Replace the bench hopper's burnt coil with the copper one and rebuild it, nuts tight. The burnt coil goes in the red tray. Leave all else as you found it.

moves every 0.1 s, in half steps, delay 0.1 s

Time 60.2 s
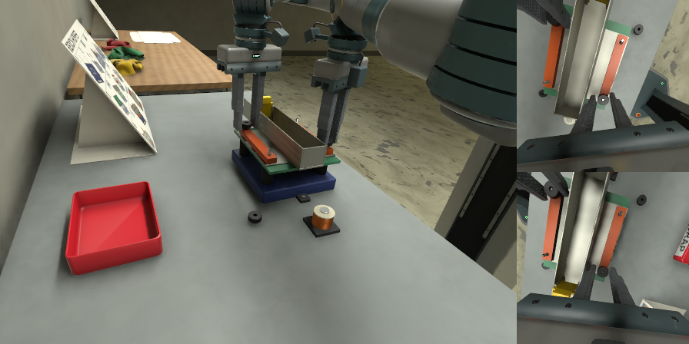C531 R496567413500600500405500468033e523490493 L540567396500600500580500559033e551505313

R502498500500656500500 L502498500500658502500
R502498500500656500500 L502498500500658502500e500504500
R502496500500656500500 L502498500500656502500
R502498500500658500500 L502498500500656502500
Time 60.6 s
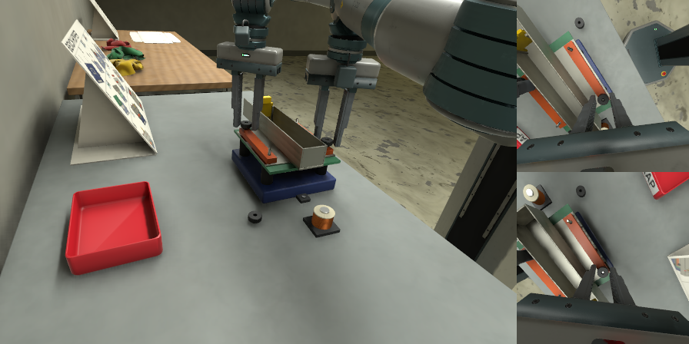C531 R496567413500600500413500550033e524487492 L539566396500600500598500478033e551506313

R502498500500658500500e504480494 L502500500498656500500
R502498500500658500500 L502500500498658500500
R502498500500656502500 L502498500500658500500
R502498502500656502500 L502498500500658500500
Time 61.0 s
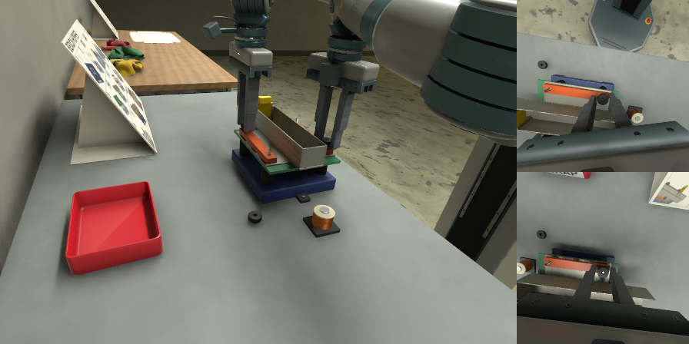C531 R495567413500600500481500598033e524483491 L539567396500600500547500412033e551508313

R504496500500656500500e505472488 L502498500500656500500
R504498500500656500500 L502498500500656500500
R502498500500656500500 L502498500500656500500
R502498500500658500500 L502498500500656500500e500504496
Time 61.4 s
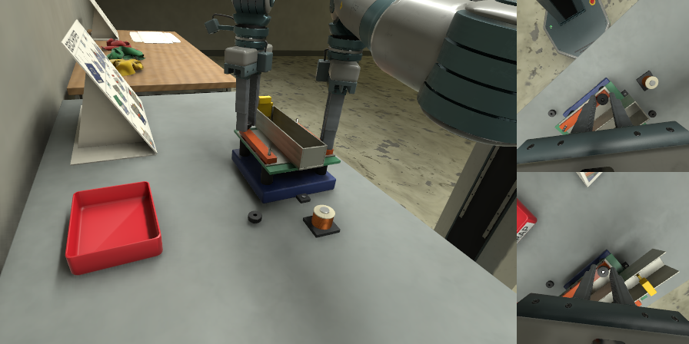C531 R496567413500600500561500579033e525478490 L539567396500600500465500406033e551509314

R502498500500654500500 L502498500500654500500
R502496500500620500500 L502498500500618500500
R502496500500568500481 L502498500500570500481
R502498500500494500500 L502498500500494500500
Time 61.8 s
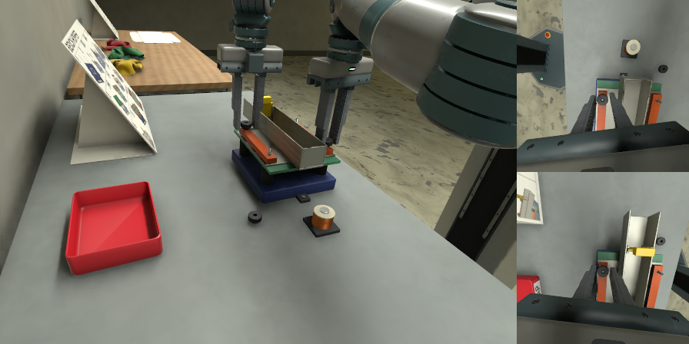C531 R496566413500600500598500521025e527475489 L540567396500600500413500450025e551509314

R502498500500426500500e494514502 L500498500500426500500
R502498500500378500500 L500498500500378500500
R502498500500354500500 L502498500500354502500
R502498500500346500500 L502498500500346502500
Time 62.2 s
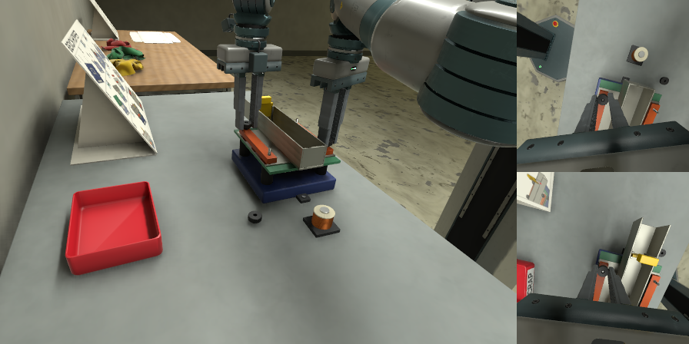C531 R496566413500600500576500565024e526477490 L540566396500600500447500415025e551509314

R500498500500344500500 L502498500500344502500
R500498500500344500500 L502498500500344502500
R500498500500344500500e492530500 L500498500500344502500e502492498
R500498500500344500500 L500498500500342500500
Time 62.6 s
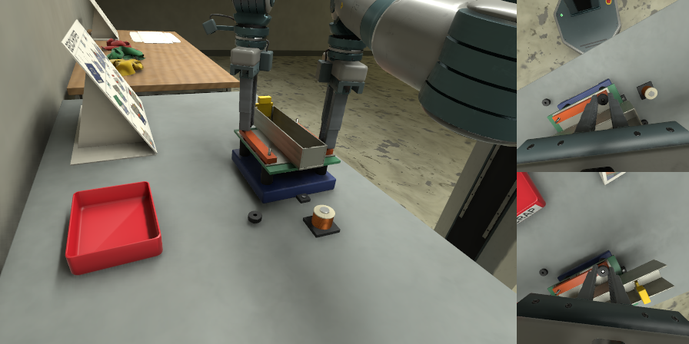C531 R496566413500600500501500600024e525483491 L540566396500600500528500404025e551508313

R500498498500344502500 L500498500500342500500
R500498498500344502500 L502498500500342500500
R500498498500344502500 L502498500500344502500
R500498498500344500500e496522500 L502498500500344502500
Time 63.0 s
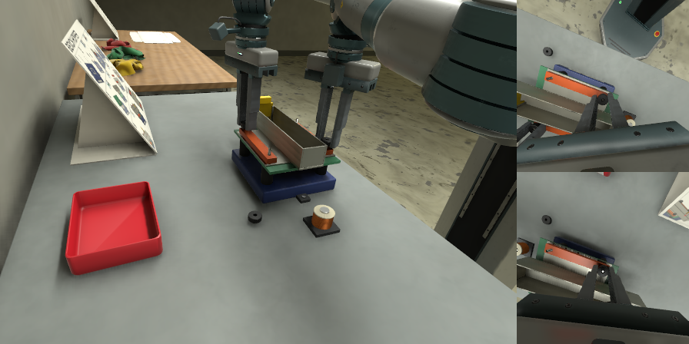C531 R496566413500600500425500567024e524486492 L540566396500600500591500459025e551507313

R500498498500342500500 L502498500500344500500e500490502
R502498498500342500500 L502498500500344500500
R502498496498342500500 L500498500500344500500
R502498496498344500500 L500498500500344500500
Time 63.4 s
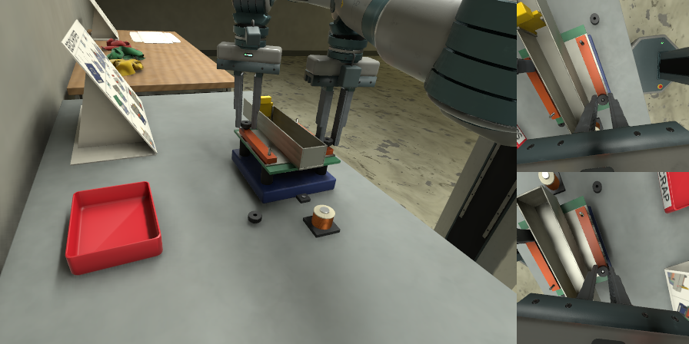C531 R495566413500600501401500487024e523489493 L540566396500600500591500541025e551505313

R502498496498344500500 L502498500500342500500
R502498496498344500500e498516500 L502498500500342500500
R504498498498344500500 L502498500500342500500e500490502
R504498498498342500500 L502498500500344500500
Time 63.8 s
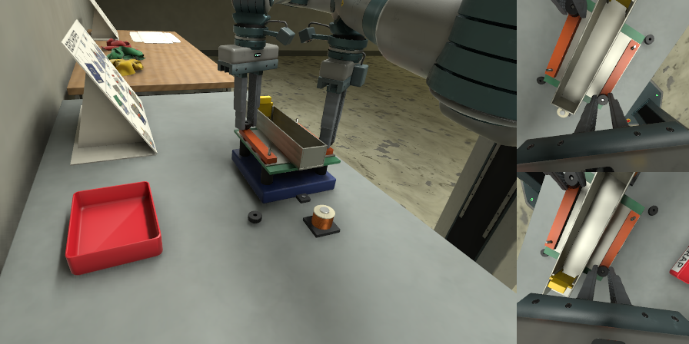C531 R495566413500600500444500417024e523492493 L540566396500600500529500596025e551504313

R504496498500342500500 L502498500500344500500
R504496498500342500500 L502496500500344500500
R504494498500344500500 L502494500500344500500e502484498
R504492498500344500500 L502492500500344500500
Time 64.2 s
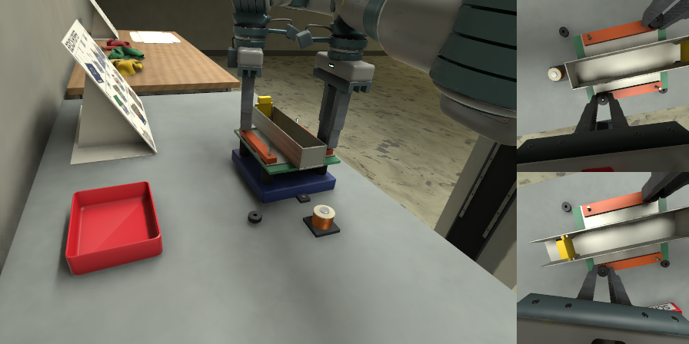C531 R495566413500600500526500403024e523494493 L540566396500600500447500585025e551502313

R504492500500374500500 L502492500500372500500
R504496500500418500500 L502494500500418500500
R502498500 L502498500
hold
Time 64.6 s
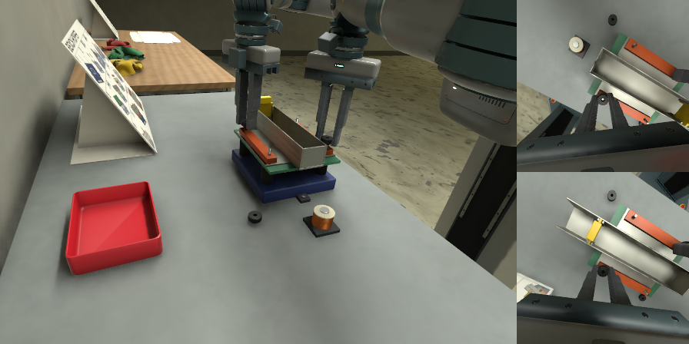C531 R495565413500600500573500431024e522495493 L540565396500600500410500544025e551500313

R502498500
hold
L502498500
R502488500 L502484500
R502474500 L502460500
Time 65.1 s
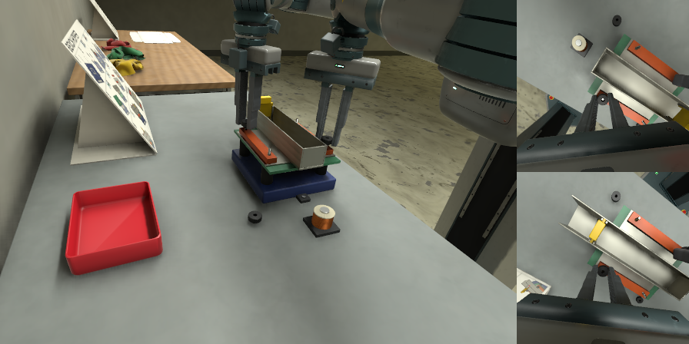C531 R495565413500600500574500433024e522496493 L540565396500600500410500543025e551500313

R502458500 L502436500
R502446500 L502420500
R492458506500526500500 L512436493500524500500
R475486517500566500500e502488502 L523470485500564500500
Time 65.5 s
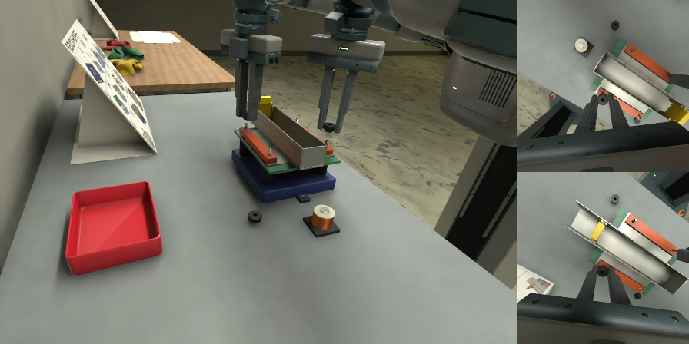C531 R495559413500600500572500431024e523492493 L540555396500600500410500544025e552493313

R459522528500606500500e500504506 L535510476500602500500
R447548534500634500500e498516506 L543538472500628500500
R446562536500648500500e498526510 L545550470500638500500
R446570536500656500500 L547556470498644500500
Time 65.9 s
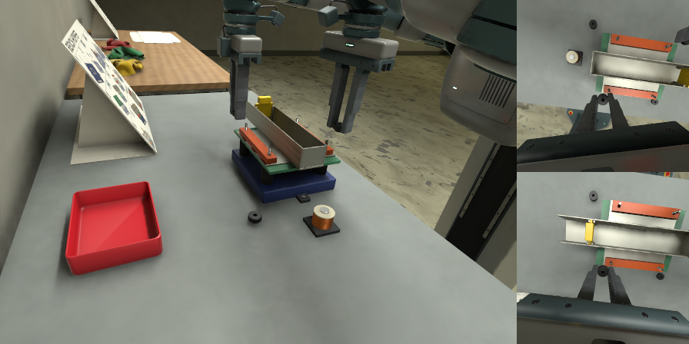C531 R488564418501600500517500401024e523493495 L545558392500600500452500588025e554499308

R447574534500658502500 L545558470498646500500
R449578534500660502500 L545560470498646500500
R457580528500652502500 L543562472498646498500
R467586524500640502500 L541562472500646500500
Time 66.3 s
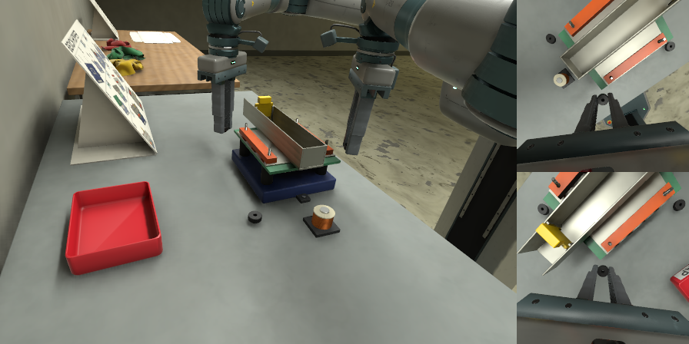C531 R480576423501600500436501423024e522499496 L552568388500600500529500596025e556508304

R479584515500606502500 L539564474500642498500e519548471
R490580508500564502500 L535564478500634500500
R498560504e498528492 L525566483500604500500
R500536502e498518492 L518570491500566500500
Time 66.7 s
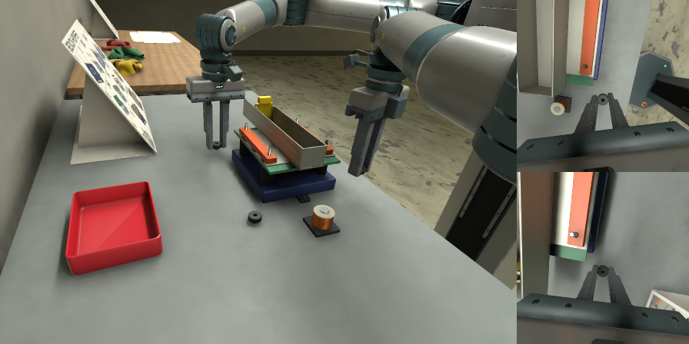C531 R477589425500600500409500459024e522506495 L557578384500600500585500552025e558515300

L508570496
L504570500
R502500500 L502554500
L502534500
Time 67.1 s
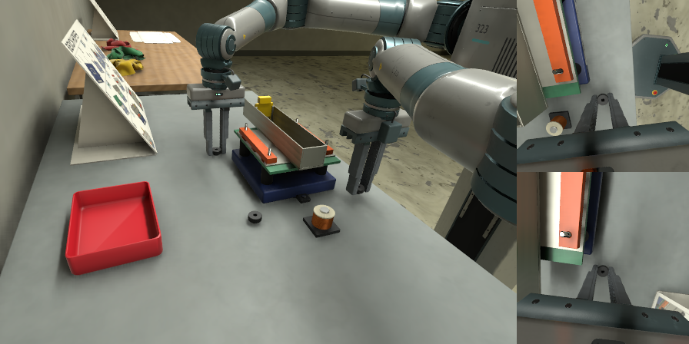C531 R477591425500600500408500460024e522506495 L558589383501600500592500540025e560523299

hold
hold
hold
L502498500
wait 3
R502500500500500500517 L502498500500500500517
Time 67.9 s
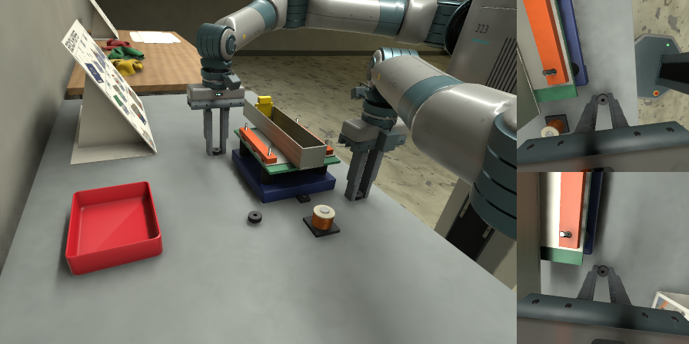C531 R477591425500600500408500460024e522506495 L558591383500600500592500540025e560524299

hold
hold
hold
R502494500 L502496502
R504474500502504496500 L500476502
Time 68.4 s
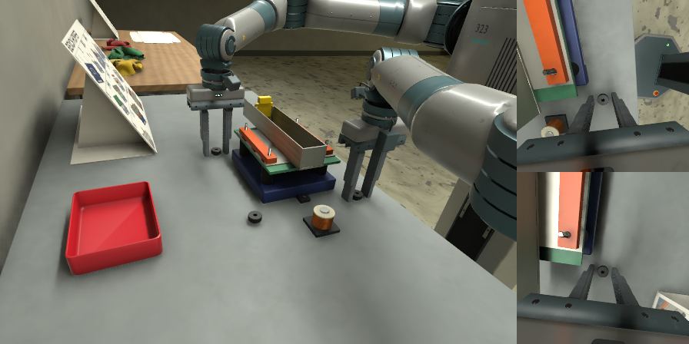C531 R477591425500600500408500460041e522506495 L558591383500600500592500540042e560524299

R504448502504512490497 L500452502
R512408507509532470500 L500426500
R523376515514554447500 L502408500
R535354526513572427500 L502398500
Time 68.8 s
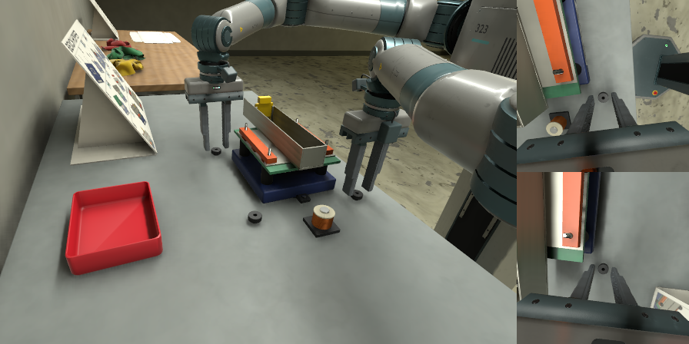C531 R477583425509600502405509469038e521502490 L558584384500600500592500540042e559517299

R546346536508580418496 L502396500500500500503
R555352556498584414500 L500402504
R561366573488584412500 L492408508500500500506
R564400595478584415500 L467410524
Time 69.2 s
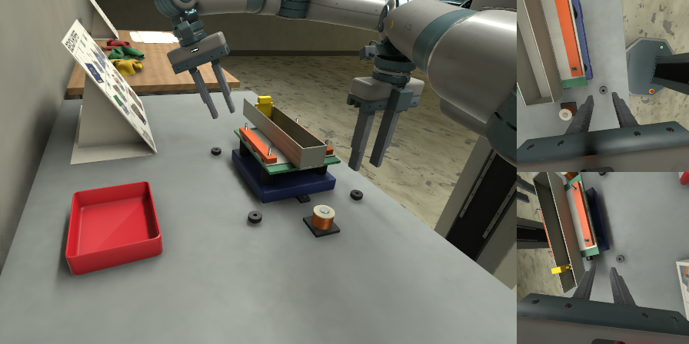C531 R484560431549587493414550511034e521500487 L558568383500600500592500540051e558506300

R563438607470582417495e525564655 L436408541500500500509
R557488608460580422500 L405404560
R551530600453582426500 L385402571500500500508
R538568578443584432500 L373402578
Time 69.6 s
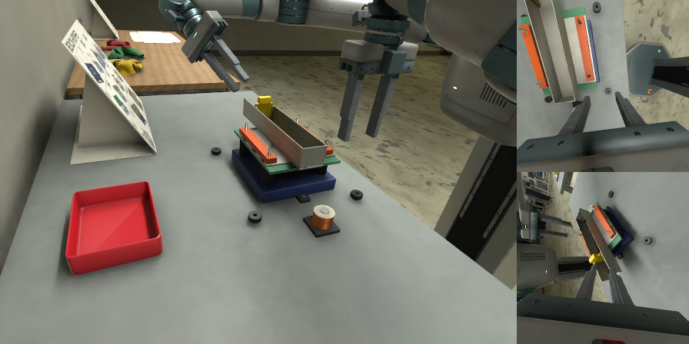C531 R493551446569555453453583529029e527512514 L547554390500600500592500540068e554497308

R523592559437584439496 L367406578500500502507e469418602
R510594536442574451500 L371418576e475420601
R501586518450562462500 L379434567e478434597
R498558506467542477500 L408466550
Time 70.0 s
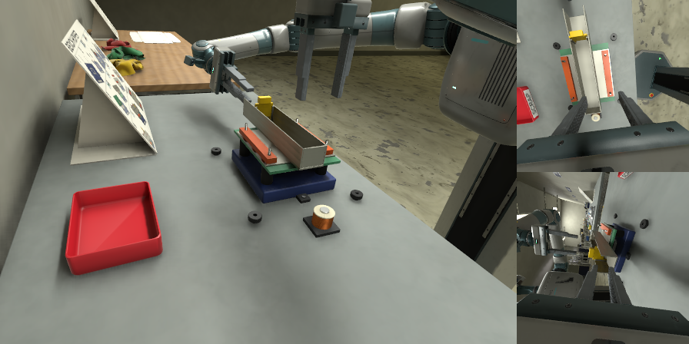C531 R496564455552514416492599511025e542535536 L527539402501600500592499540075e549485324

R498532502481524489500 L437502531
L467536516
R502502498 L486560507
L496572502500500502500
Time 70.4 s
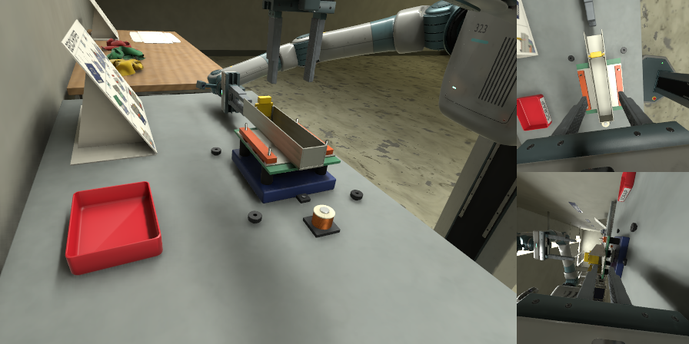C531 R495570456540500408500600500025e546540539 L516540408500600500592500540075e547486330

L500578498
L502578498
L504578498
L504578498e496546494
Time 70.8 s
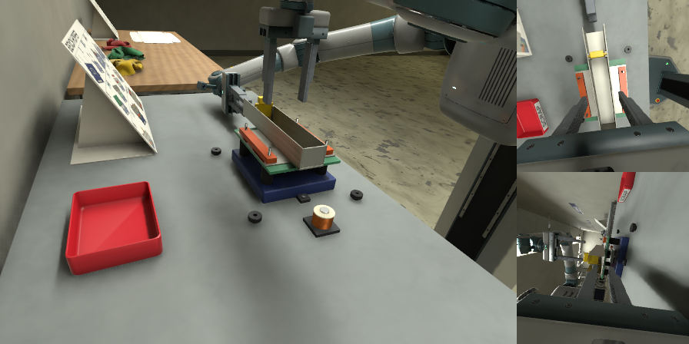C531 R495570456540500408500600500025e546540539 L516552408500600500592500540075e546494329

L504578498
L502574498
L502568500
L502546500
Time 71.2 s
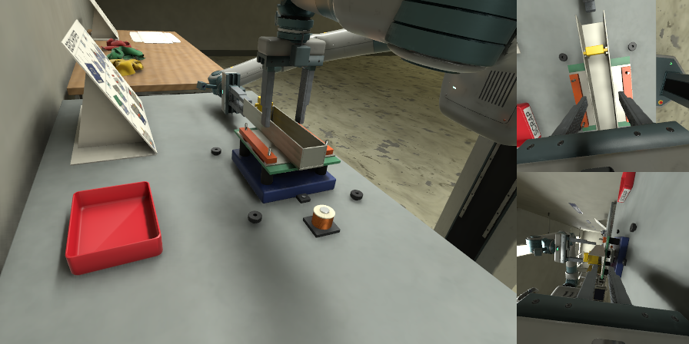C531 R495570456540500408500600500025e546540539 L516564408500600500592500540075e545501328

hold
L502508498
hold
hold
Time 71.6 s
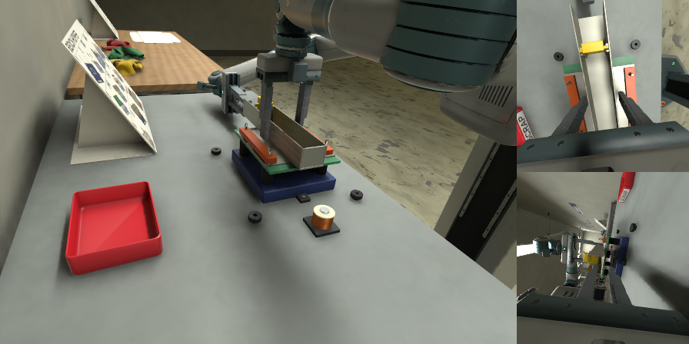C531 R495570456540500408500600500025e546540539 L516569408500600500592500540075e545503328

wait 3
R504496498
R504496496
hold
hold
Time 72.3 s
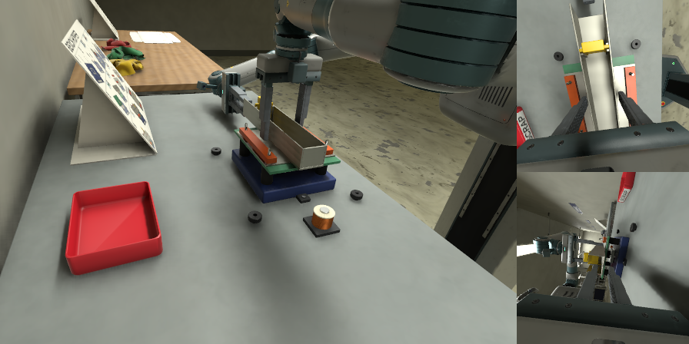C531 R496570456540500408500600500025e546540539 L516569408500600500592500540075e545503328

hold
L504498500500500500465
hold
hold
L502498498
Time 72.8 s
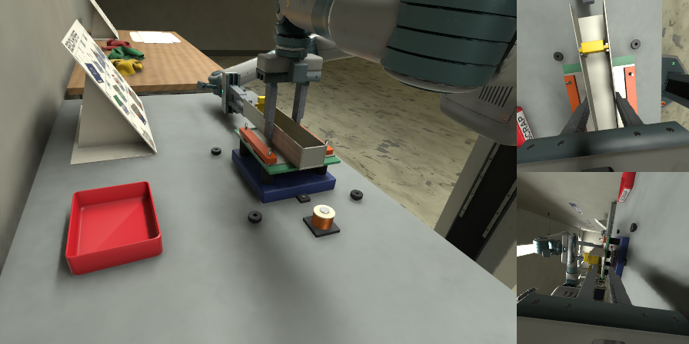C531 R495570456540500408500600500025e546540539 L516569408500600500592500540056e545503328

L502496498
L502478498
L502454498
L502428500
R506496496 L502412500
R513498479 L504404500
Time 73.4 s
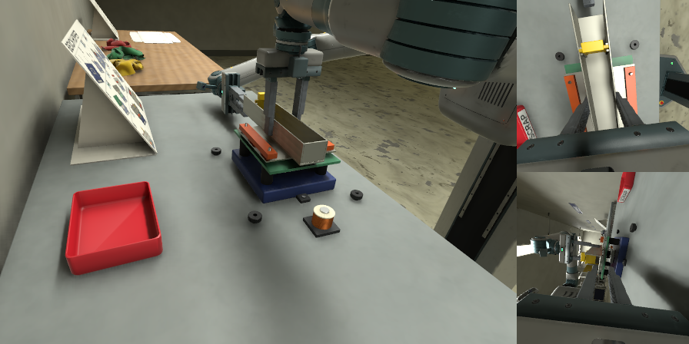C531 R495570456540500408500600500025e547540539 L516563408500600500592500540056e545499329

R520502459 L502406498e504446508
R527504441 L504406500e506448506
R533504428e498504494 L502412496e506450506
R537504424e496506492 L499430478e510464492
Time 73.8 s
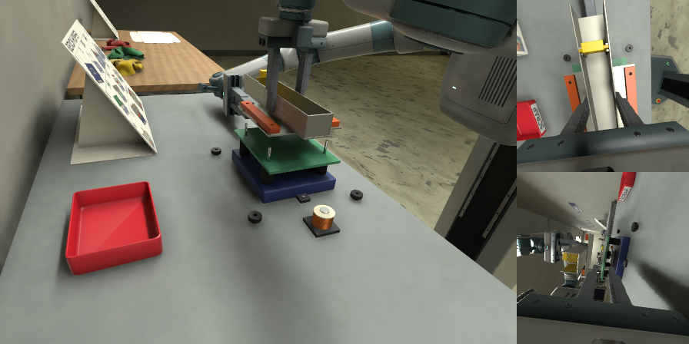C531 R498571450540500408500600500025e547541539 L516549408500600500592500540056e546491329

R537504422e496506490 L494454452e515480469
R536504420 L488482414e521500437
R536504420 L483502385e530516411
R535504424 L478516359e537524396
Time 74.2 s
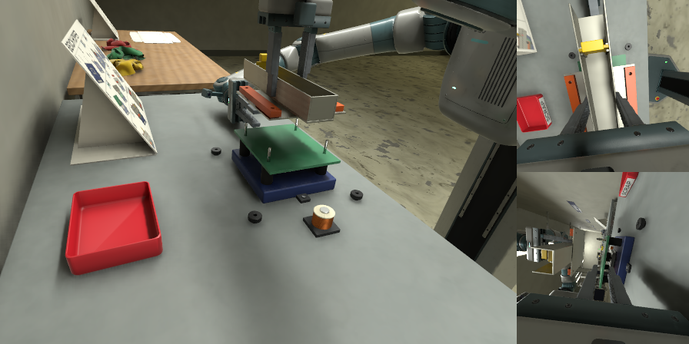C531 R503572438540500408500600500025e547542538 L515543401500600500592500540056e549489321

R533502428 L475526349e545530390
R531502437 L475532343e547532396
R527500443 L477536343e552532400
R526498447 L475536343e554534405
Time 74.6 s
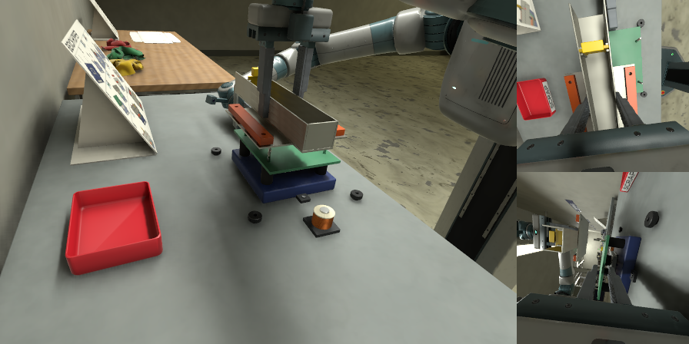C531 R508573427540500408500600500025e546543536 L510549377500600500592500539056e557494304

R524498451 L475538343e554532413
R518498463 L475542345e553536422
L475544345e555532427
R506496492 L477546347e551534436
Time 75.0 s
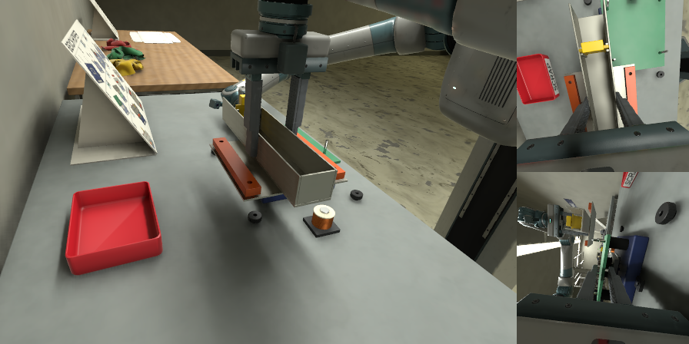C531 R511573419540500408500600500025e545544535 L506556353500600500592500539056e566499290

L477548347e548534444
L478548359e544532452
L480548375e536530462
L486548407e523528477
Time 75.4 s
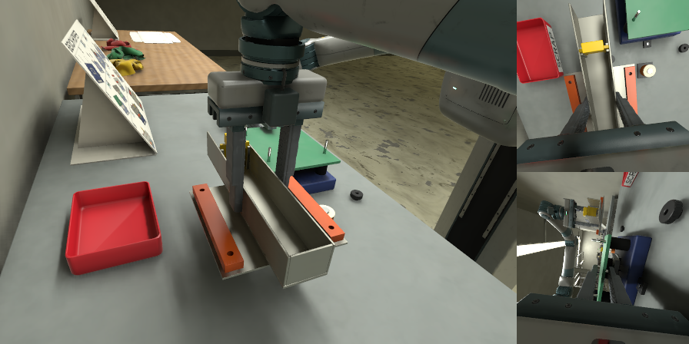C531 R511573419540500408500600500025e545544535 L502565329500600500592500539056e574504281

L493550440e511528487
L497552470e504526496
L500556492
L502558500
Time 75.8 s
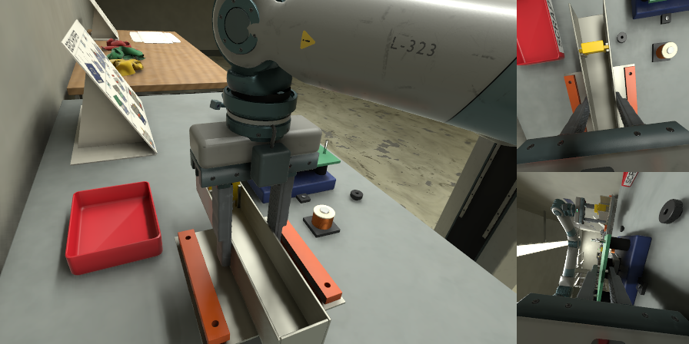C531 R511573419540500408500600500025e545544535 L500574319500600500592500540056e576509279

L502560502
L502558502
L502554502
L502536500
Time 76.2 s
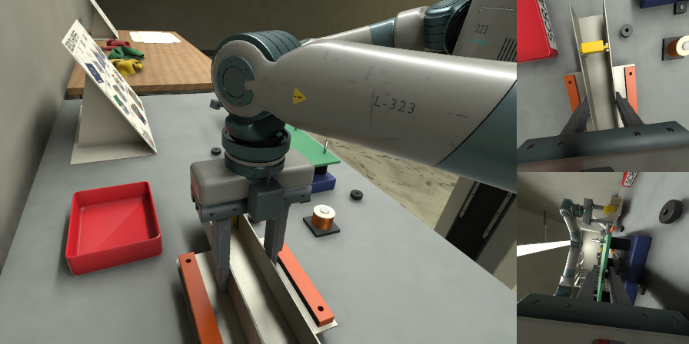C531 R511573419540500408500600500025e545544535 L500585319500600500592500540056e576514279

L502518502
hold
hold
hold
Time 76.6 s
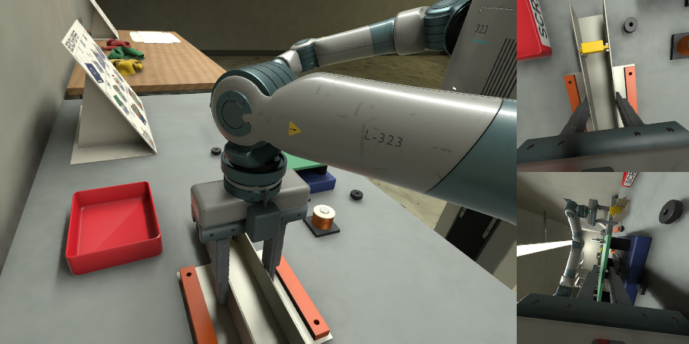C531 R511573419540500408500600500025e545544535 L500589319500600500592500540056e576516279

hold
hold
R502500502
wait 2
R502498502
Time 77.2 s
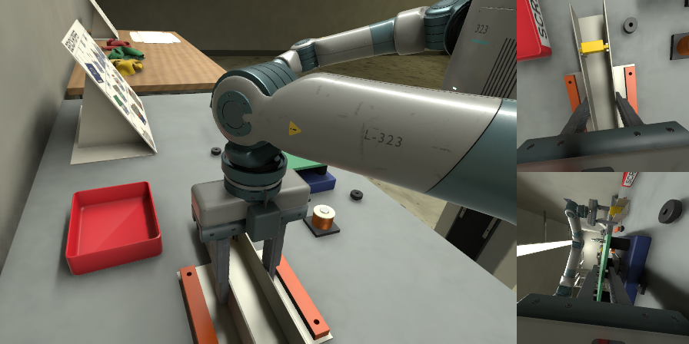C531 R511573419540500408500600500025e545544535 L500589319500600500592500540056e576516279

hold
hold
R502498502500500500475 L504498500500500500520
hold
hold
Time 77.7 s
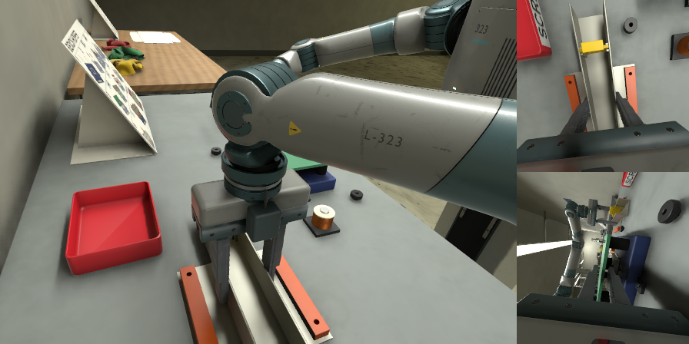C531 R511573419540500408500600500005e545544535 L500589319500600500592500540076e576516279

hold
R502492500 L502490500
R502478500 L502464500
R502462500 L502434502
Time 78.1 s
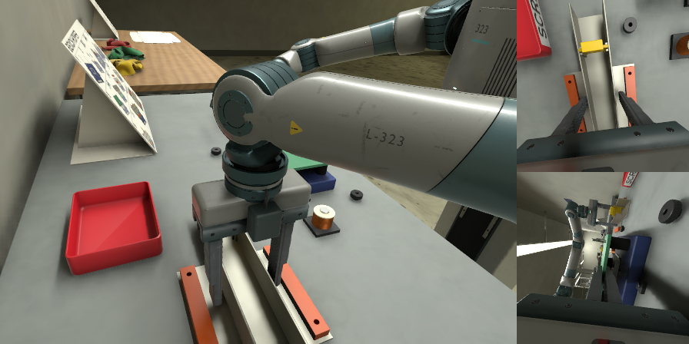C531 R511572419540500408500600500006e545544535 L500588319500600500592500540076e576515279

R502446500 L502410500e494454502
R504438500 L504400502
R504438500494500498500 L504404506
R500442510 L507416528
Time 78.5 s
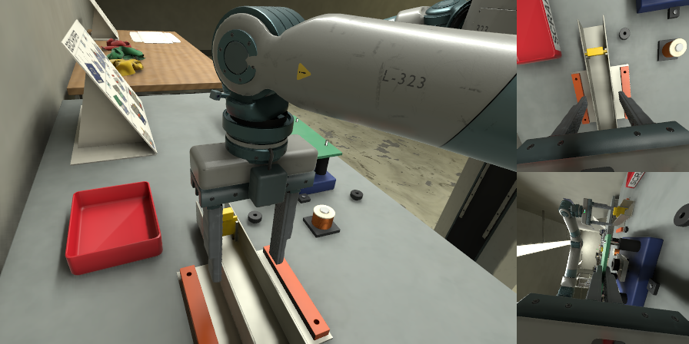C531 R511565419540502408499600502006e545540537 L500573319500600500592500540076e576508279

R491450526 L515432565
R478460555e505478514 L525444607
R464472588 L533452645
R453482614 L537458666
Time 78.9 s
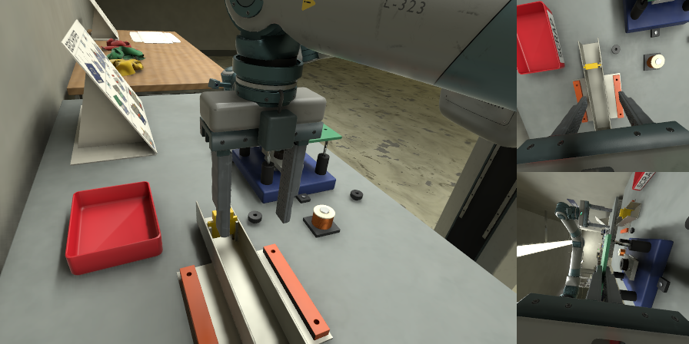C531 R509558426540501408500600501006e546536540 L503564332500600500592500540076e572503283

R446490631 L540464678e435480575
R444496635 L540468680e432478585
R444500637 L540470680e430478595
R450502624 L542474682e429480607
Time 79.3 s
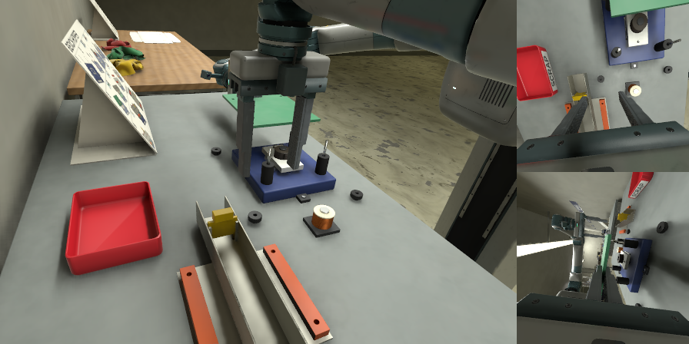C531 R499558447540501408500600501006e547534543 L508559361500600499592501540076e562500295

R459502604 L542478682e431482615
R471500575 L542482680e435482621
R484496543 L540488672
L537500651
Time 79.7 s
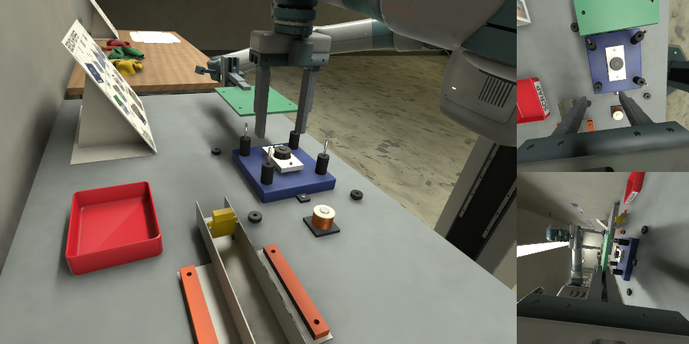C531 R493559461540501408500600501006e547534542 L514556389500600499592500540076e551496313

L527516613
L519536571
R504494496496500498500 L512554534
L507566512
